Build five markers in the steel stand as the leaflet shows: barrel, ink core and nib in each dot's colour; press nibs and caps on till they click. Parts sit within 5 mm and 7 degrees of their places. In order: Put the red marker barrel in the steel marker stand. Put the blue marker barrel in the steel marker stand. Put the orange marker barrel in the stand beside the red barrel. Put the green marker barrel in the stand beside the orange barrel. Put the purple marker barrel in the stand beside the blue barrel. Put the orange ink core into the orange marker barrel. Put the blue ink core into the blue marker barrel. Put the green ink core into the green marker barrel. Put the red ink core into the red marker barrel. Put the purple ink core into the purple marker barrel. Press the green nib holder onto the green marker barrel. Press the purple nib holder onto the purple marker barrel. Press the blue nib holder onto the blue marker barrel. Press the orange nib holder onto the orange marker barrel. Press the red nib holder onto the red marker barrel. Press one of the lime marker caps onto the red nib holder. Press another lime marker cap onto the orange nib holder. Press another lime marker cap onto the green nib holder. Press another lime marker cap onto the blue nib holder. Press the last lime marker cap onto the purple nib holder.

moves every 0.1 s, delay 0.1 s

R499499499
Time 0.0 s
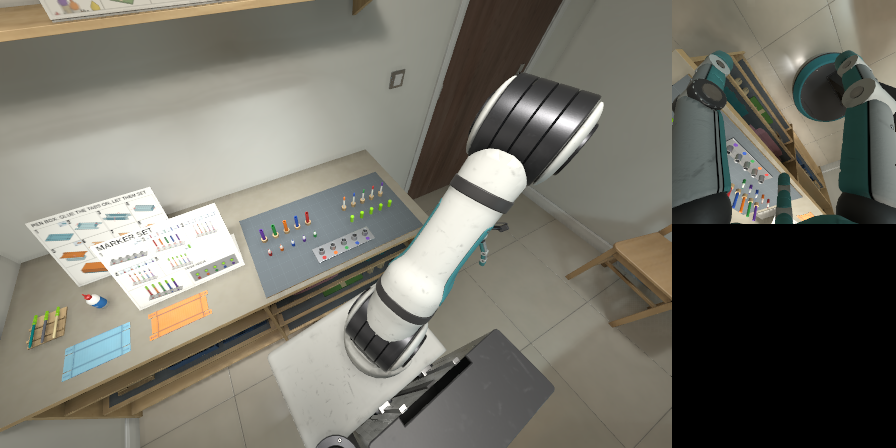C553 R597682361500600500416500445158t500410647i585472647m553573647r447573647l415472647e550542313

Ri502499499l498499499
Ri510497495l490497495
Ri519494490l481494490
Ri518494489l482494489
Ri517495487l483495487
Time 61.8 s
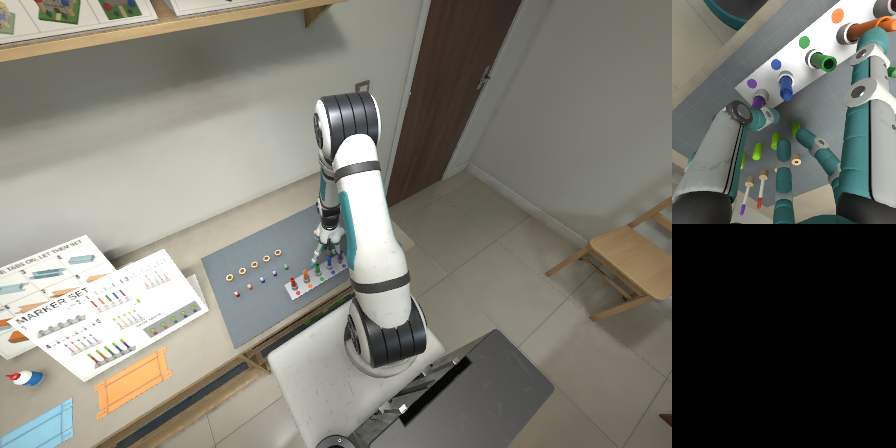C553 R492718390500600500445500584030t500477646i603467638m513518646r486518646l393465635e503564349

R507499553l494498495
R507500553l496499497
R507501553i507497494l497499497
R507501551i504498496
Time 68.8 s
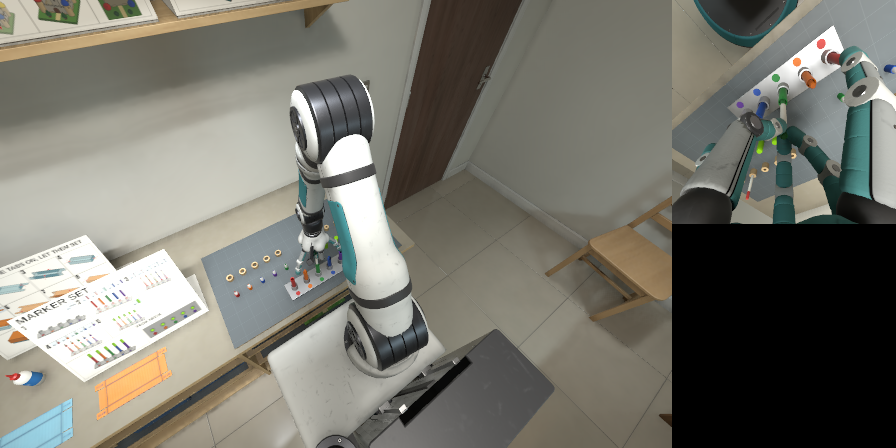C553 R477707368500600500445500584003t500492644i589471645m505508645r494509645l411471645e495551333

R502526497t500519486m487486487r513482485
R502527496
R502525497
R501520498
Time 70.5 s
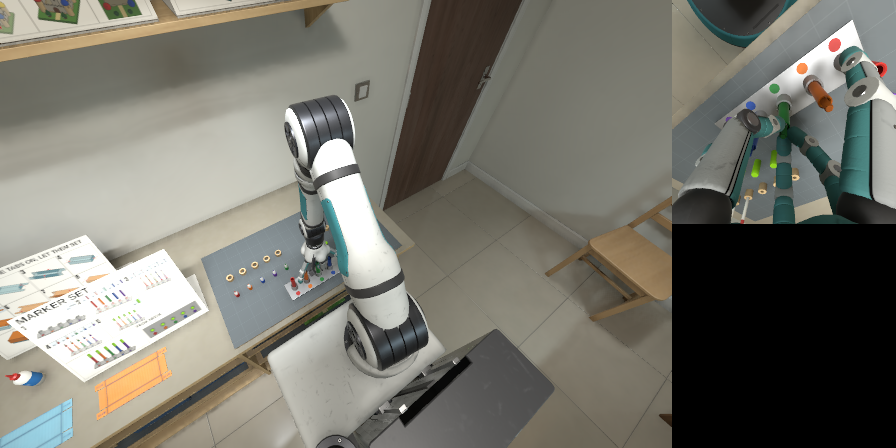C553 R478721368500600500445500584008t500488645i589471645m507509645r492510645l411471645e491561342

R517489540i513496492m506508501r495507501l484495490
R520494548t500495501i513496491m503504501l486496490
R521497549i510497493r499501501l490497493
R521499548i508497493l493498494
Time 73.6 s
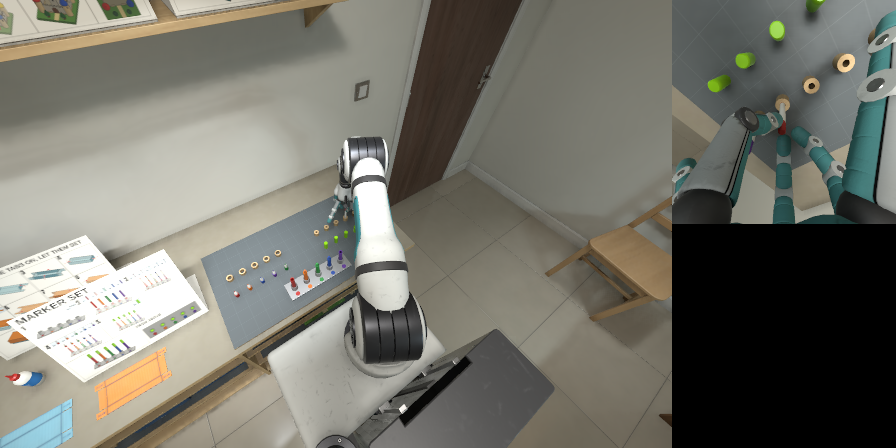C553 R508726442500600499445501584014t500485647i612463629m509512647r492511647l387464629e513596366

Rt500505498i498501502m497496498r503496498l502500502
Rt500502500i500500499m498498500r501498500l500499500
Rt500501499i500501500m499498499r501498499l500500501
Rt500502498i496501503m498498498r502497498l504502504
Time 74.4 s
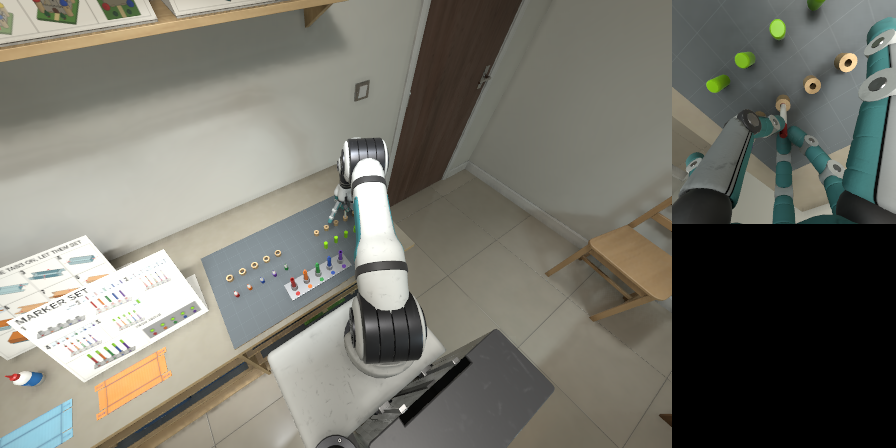C553 R508726442500600500445500584007t500488646i607465634m507509646r494509646l396466637e513596366

R500497499t500505497i495502504m497497498r503496497
R500486499t500511494i495502504m494492495r506491494
R499474497t500515490i494502504m491488491r509487490l504501503
R494465489i493502504l506502504
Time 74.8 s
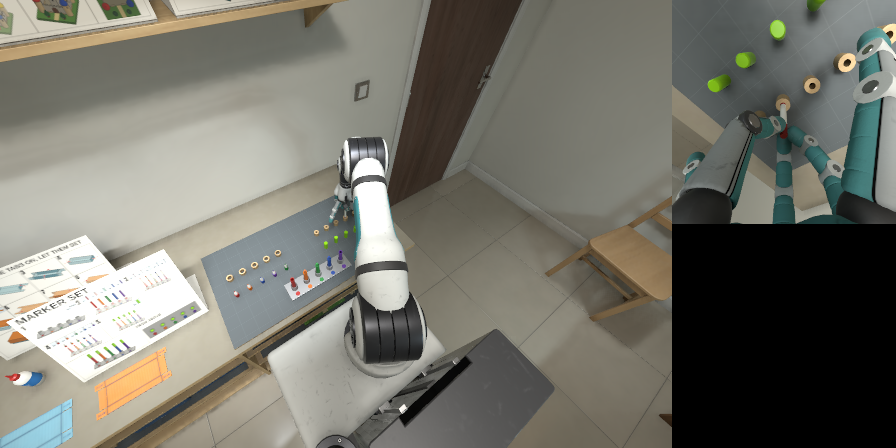C553 R508722442500600500445500584004t500490645i601467639m506508645r494508646l395466636e513591364

R488463478i493502504m492489492l506502504
R481468468i493502504l506502504
R477476461t500515490i494502503m492489491r510487490l507502504
R475483458t500518488m490487490r511485488
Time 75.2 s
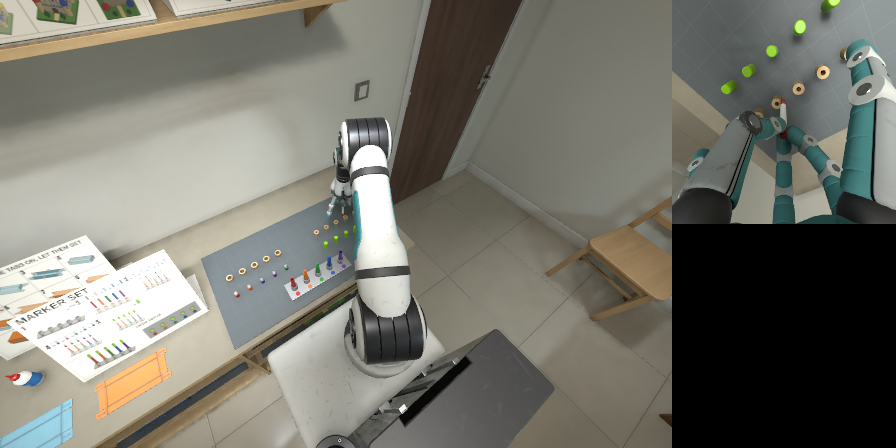C553 R501709432500600500445500584003t500490645i593470643m506507645r494508646l402468641e509574357

R475486457t500517489i497501501m491488491r510486489l504501502
R475488456t500514491m492490493r509488491l504501502
R475489455t500516489m491488491r510486489l504501502
R475490455t500514491m492490492r509487491
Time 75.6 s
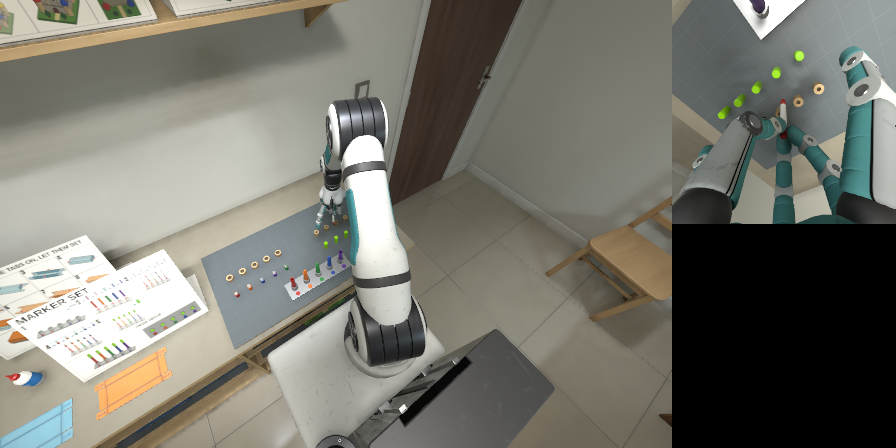C553 R491703414500600500445500584003t500491645i589471645m506507645r494508646l408470644e504562347

R475491456l502501501
R474492456
R474493455
R475494455t500515490m491489491r510486489
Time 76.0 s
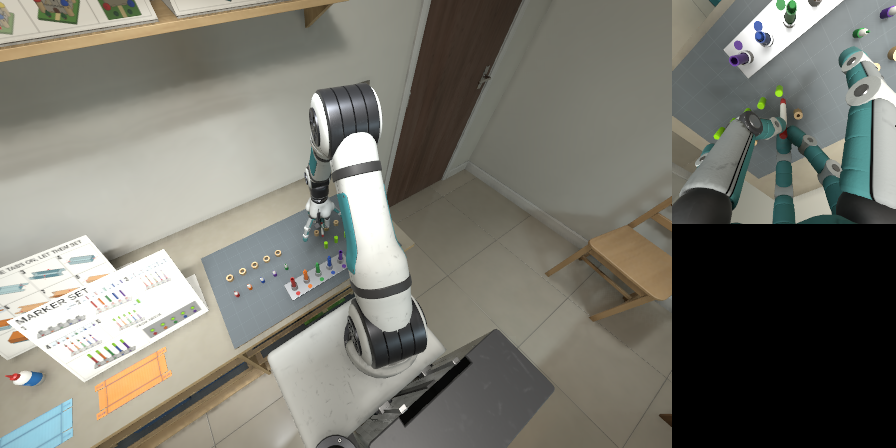C553 R481700397500600500445500584003t500490645i589471645m506507645r494508646l410471645e500555340

R475495456
R475495456
R475496456
R475497455t500518488m490488490r511485488
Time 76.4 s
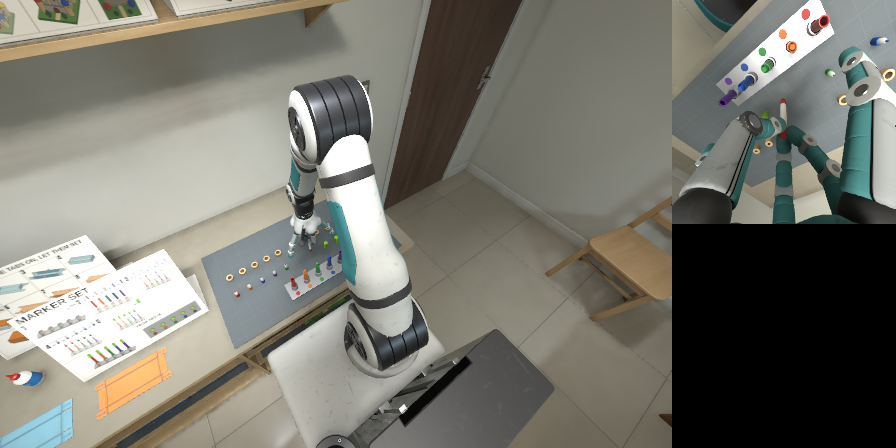C553 R468698376500600500445500584003t500490645i589471645m506507645r494508646l410471645e493548327

R475497456t500520486m489486488r512483486
R478498460t500521485m488485487r513482485
R482499467
R487501476
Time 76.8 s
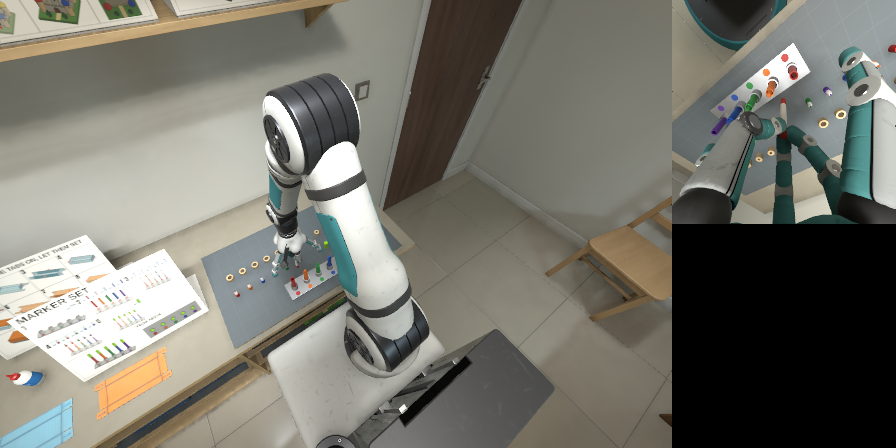C553 R458697360501600500445500584003t500491645i589471645m506507645r494508646l411471645e489545321

R492501484t500518487m489487489r512484486l501500500
R497501492t500514491i499500501m492491493r509487490
Ri500500501
hold
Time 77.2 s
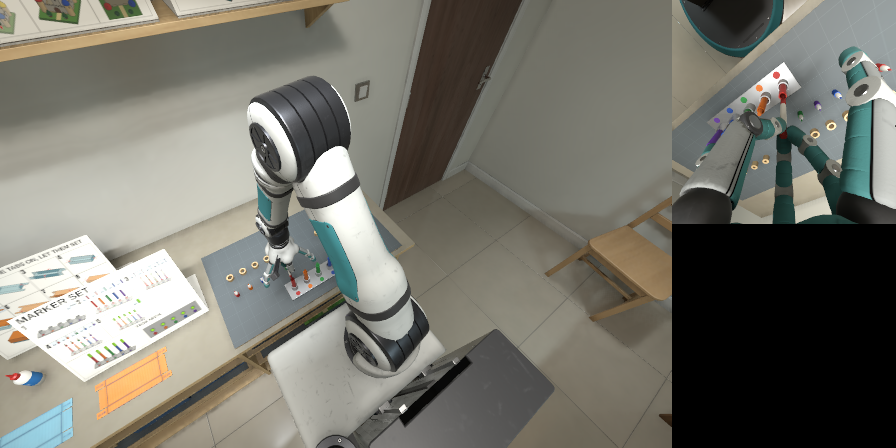C553 R454698352500600500445500584003t500491645i589471645m506507645r494508646l412471645e486545318

hold
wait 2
R502499500
R503499500
hold
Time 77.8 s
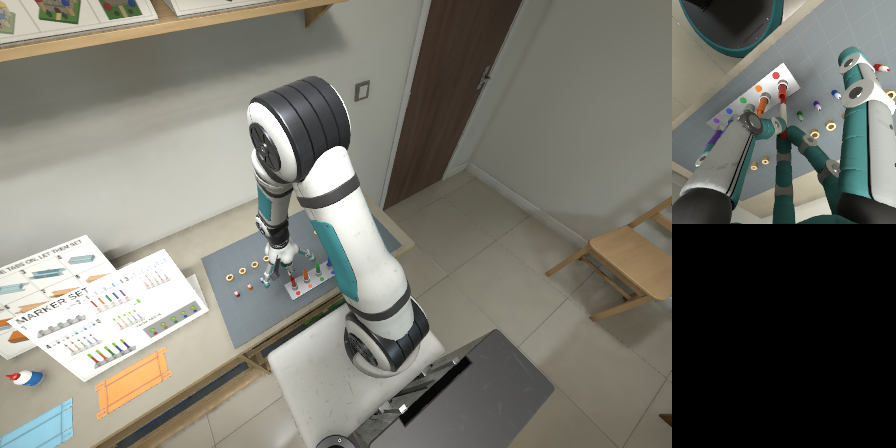C553 R454698353500600500445500584003t500490645i589471646m506507645r494508646l412471645e486545318

hold
hold
R502510501
R502519502
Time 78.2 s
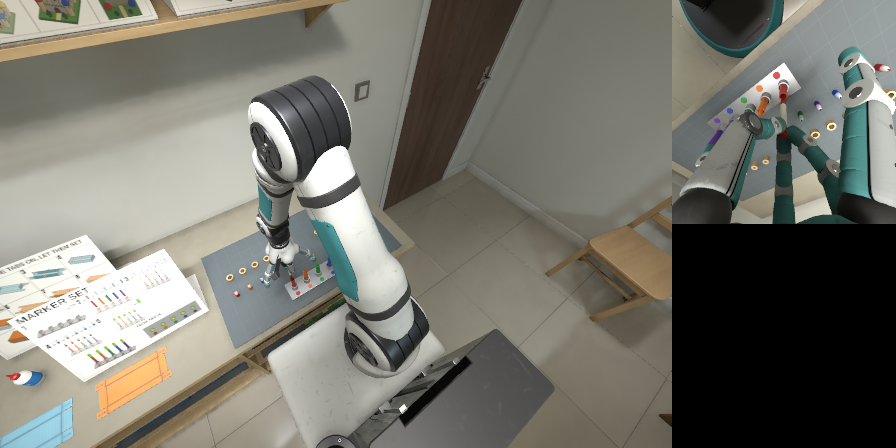C553 R454699353500600500445500584003t500490645i589471646m506507645r494508646l412471645e485546319

R502518502
R501511501
R502510499
R502514499
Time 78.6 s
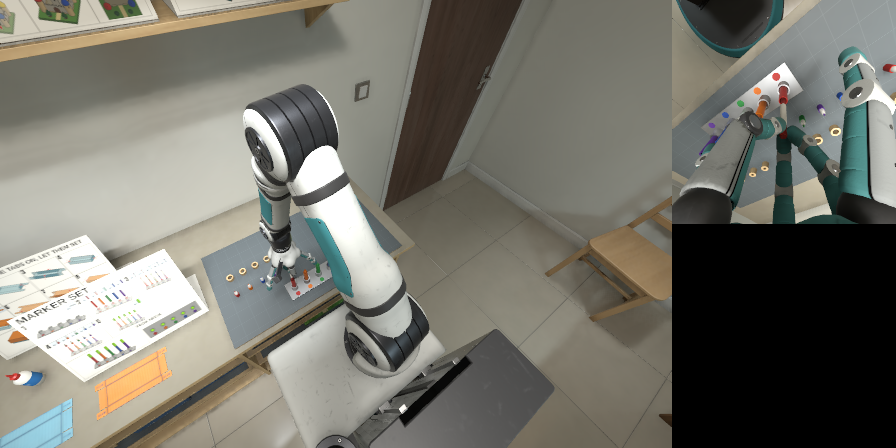C553 R455706353500600500445501584003t500490645i589471646m506507645r494508646l412471645e482550323

R501521499
R501526498
R502527498
R502525498
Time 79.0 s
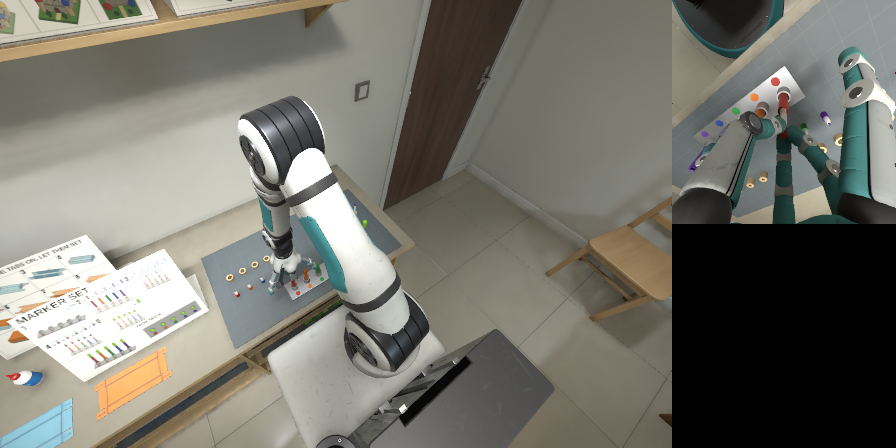C553 R455717353500600499445501584003t500490645i589471646m506507645r494508646l412471645e476557329

R502520499
R501513499
R501506500
hold
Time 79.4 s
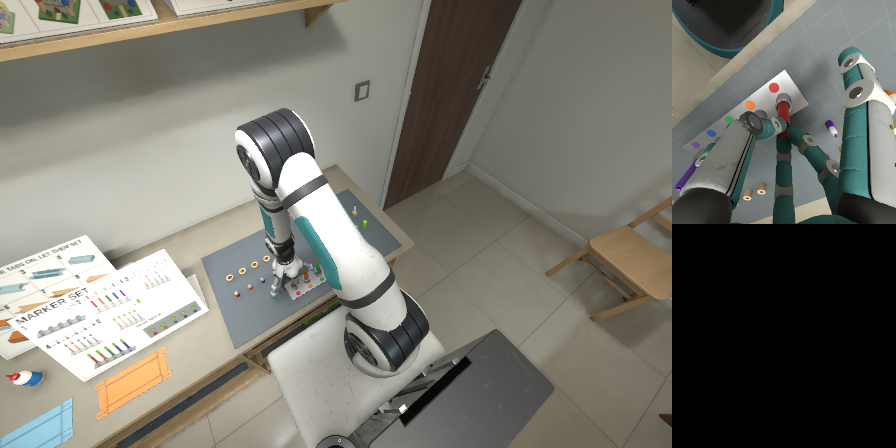C553 R455723352500600500445500584003t500491645i589471646m506507645r494508646l412471645e473562332

Rt500515490i501500499m490491492r510486489
Rt500518488m489489490r512484487
Rt500514490m491491492r509487490
R501501499t500505497i500500501m497497498r503495497
Rt500499500m501500500r499500500
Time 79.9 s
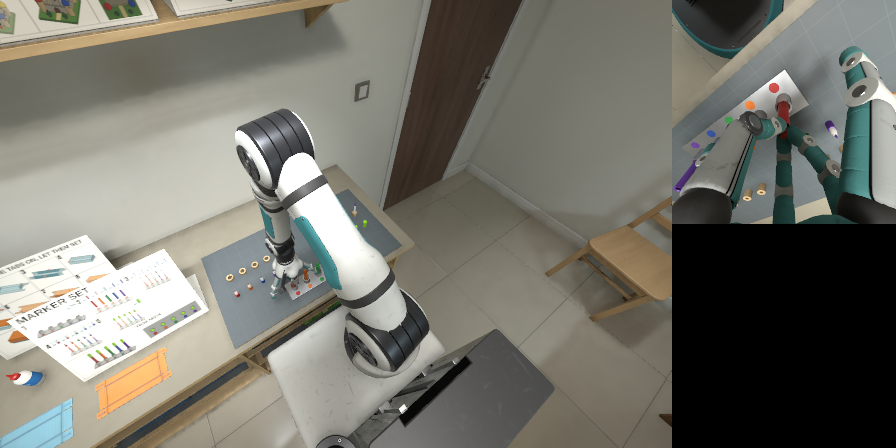C553 R454723353500600500445500584004t500490645i590471645m506508645r494508646l412471645e473562332

Ri499500501m501501500r500501500
R502501500t500499500r500501500
Rt500499500m500501500r500501500
R502499501t500497500m502502500r498502500
R504490504t500491501i508498495m505507500r495507500l492497496
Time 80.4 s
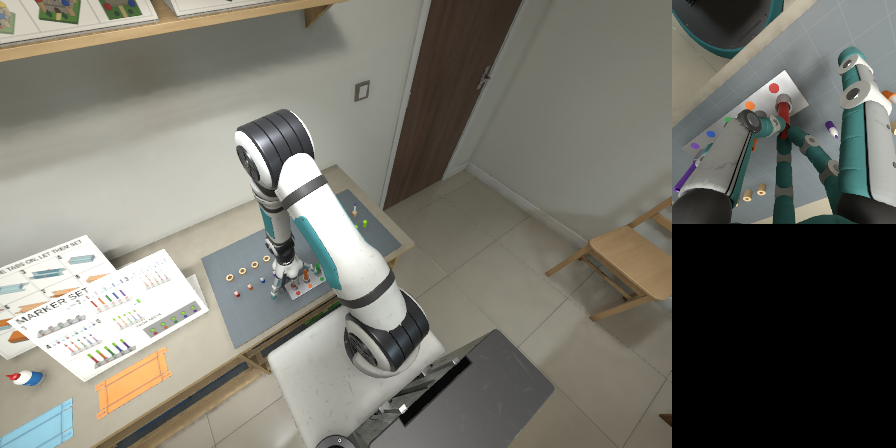C553 R455723353500600500445500584008t500489645i589471646m507509646r493510646l412471645e473562332

R508482510t500486501i511497494m507511500r493510499l487496493
R517482523t500491501i517495489m505508501r495507500l487496492
R526487536t500497501i515495489l487496491
R530492543r499501501l489497492
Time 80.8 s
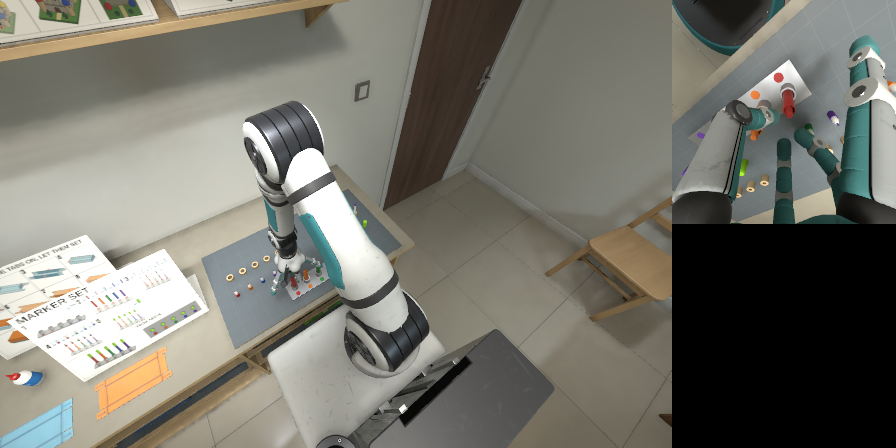C553 R458718358500600500445500584029t500477646i600468640m513518646r487518645l401468639e479559333

R531495545i507498494l491497493
R530496545i504498496l494498495
R530497544i503499497
R531498543
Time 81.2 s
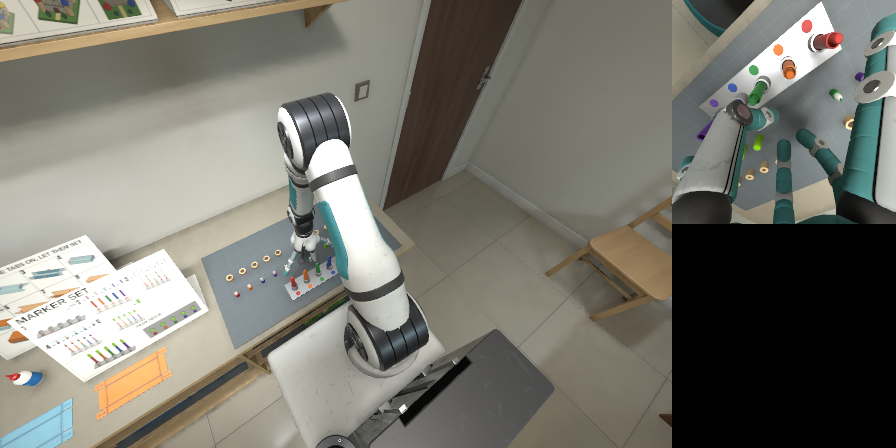C553 R470715377500600499445500584030t500477647i611464631m513519646r486519646l389464631e489560340

R531498544
R531498544
R531499544
R530500544
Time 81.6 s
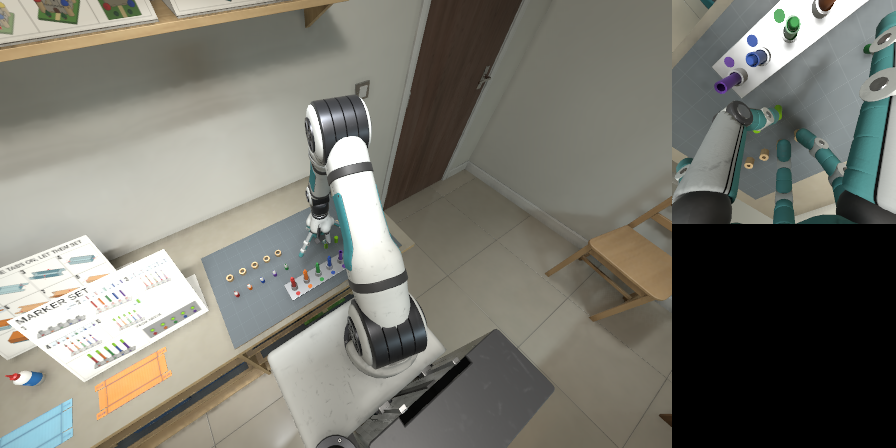C553 R485715398500600499445500584030t500477647i613464629m513519646r486519646l387463629e501565349

R530500544
R530501544
R530501544
R530501544
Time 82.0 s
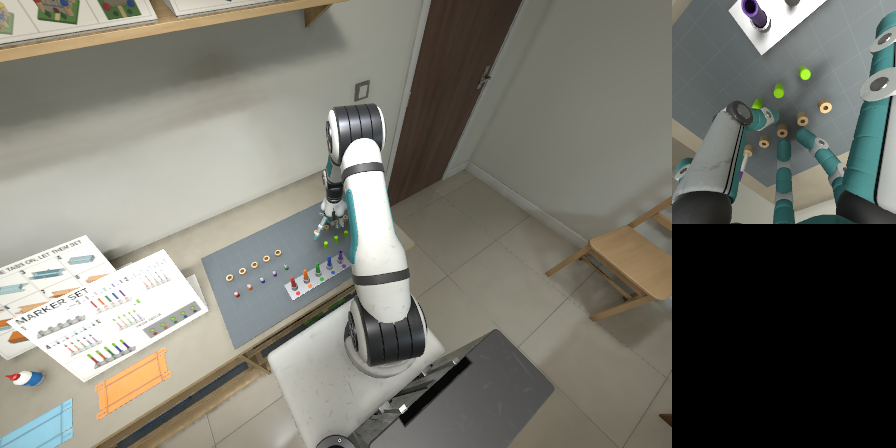C553 R496715415500600499445501584030t500477647i613464629m513519646r486519646l387463629e507571355

R530502543
R530503543
R529503543
R526504538
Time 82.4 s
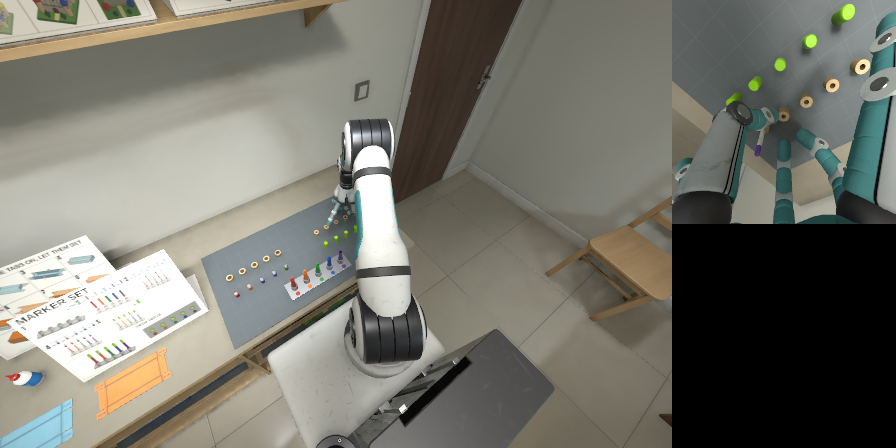C553 R511717437500600499445501584030t500477647i613464629m513519646r486519646l387463629e516587363

R522505531
R515506522
R509506514
R504503506
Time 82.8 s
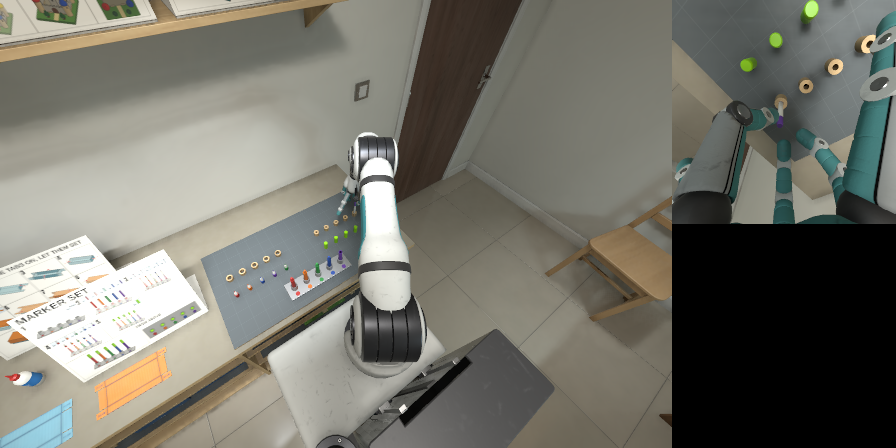C553 R519720449500600499445501584030t500477647i613464629m513519646r486519646l387463629e519598367

hold
R500499498
hold
hold
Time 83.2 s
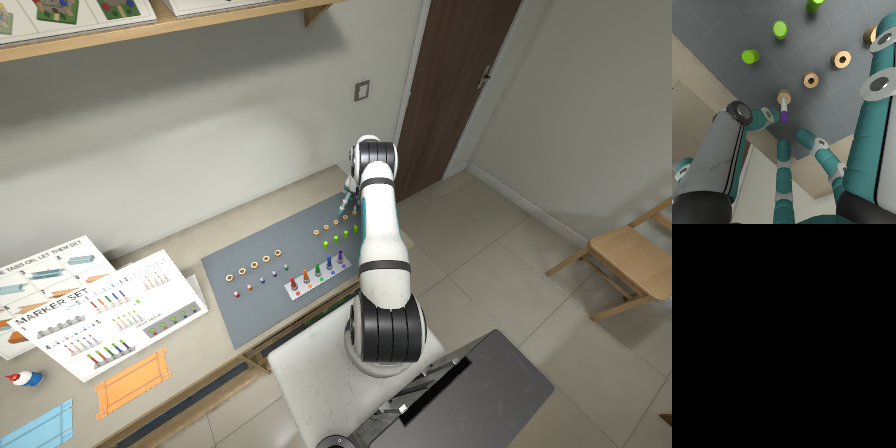C553 R520720450500600500445500584030t500477647i613464629m513519646r486519646l387463629e519599367

hold
R499499498
R499498498
hold
hold
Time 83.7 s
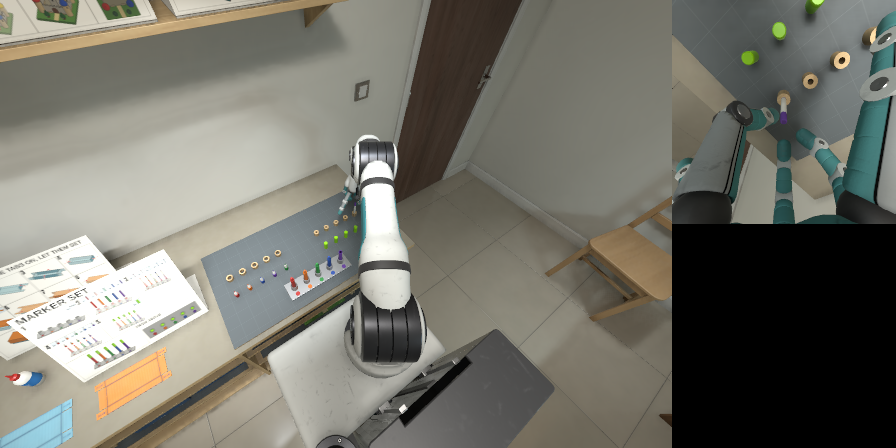C553 R519720450500600500445500584030t500477647i613464629m513519646r486519646l387463629e519598367

hold
R499506498t500504500m498498500r502498500
R499512498t500507500m496495500r504495500
R499513498t500510500m495492500r506492500
R499509499t500505500m494492500r506491500
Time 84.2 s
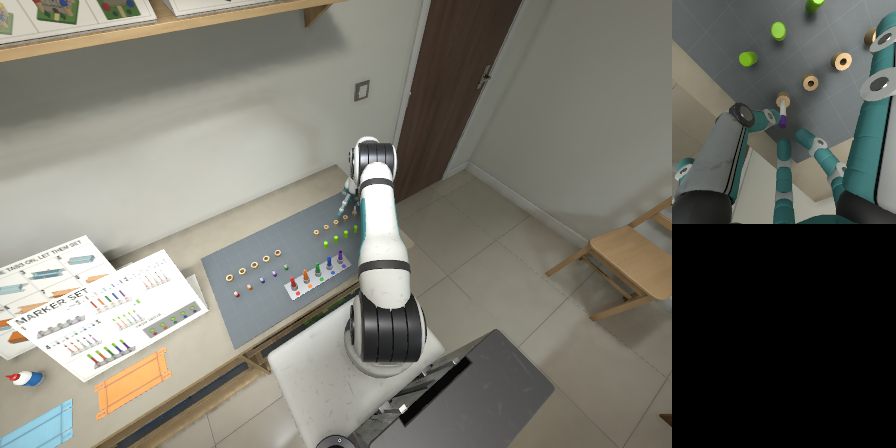C553 R519724450500600499445501584022t500482647i613464629m511516647r489516647l387463629e519601367

R500505499t500505500m497496500r503495500
Rt500501499m499499499r501499499
Rt500505498i498500502m498497498r502497498l501500501
Rt500502500i500499500m499499500r501498500l500500499
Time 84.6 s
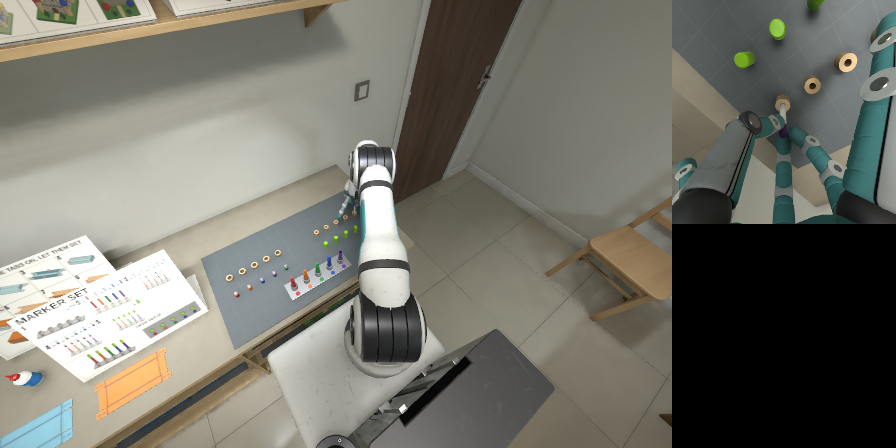C553 R519726450500600500445500584010t500488647i613464629m508511647r492510647l387463629e519603368

Rt500501500i499500500m500499500r501499500
Rt500503497i498501502m498498498r503497497l502501502
Rt500504497i494502505m498497498r503496497l504501503
Rt500505497i494502505m497497498r503495497l505502504
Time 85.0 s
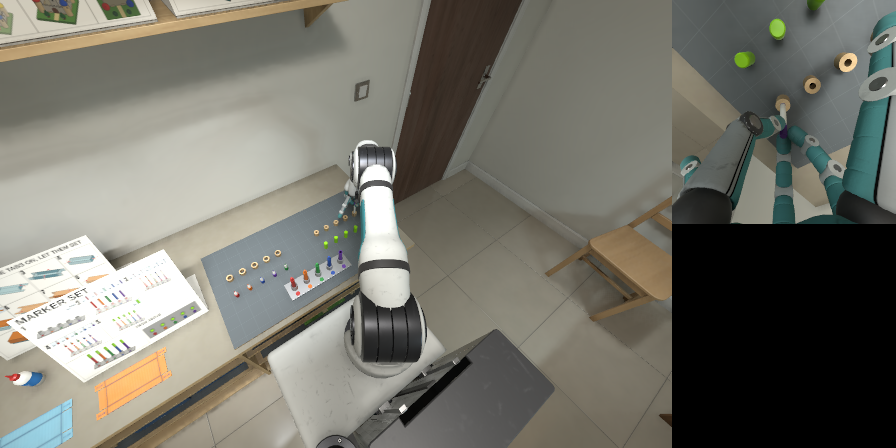C553 R519726450500600500445500584006t500489646i611464631m507509645r493509646l391465633e519603368

Rt500504498i494502505m498498499r502497498l505502504
Rt500503499i494502505
R500497498t500505498i494502504r503495498l498499498
R500487499t500510495m495494496r506491495
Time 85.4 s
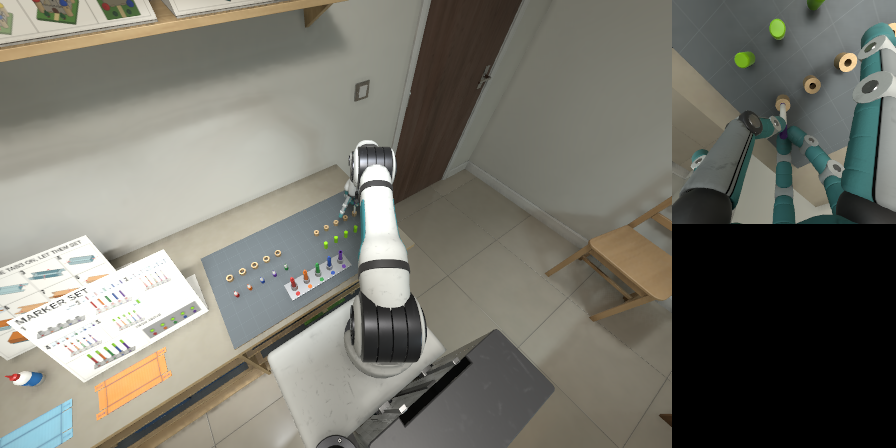C553 R519726450500600500445500584006t500489646i603466637m507508645r493509646l400468640e519602367

R499475497t500516490i496502502m492489492r509487491l497499498
R496467487i494502504r509487490l498499499
R493465475i493502504m492490492r509487490l499500499
R491469465t500515490i493502504
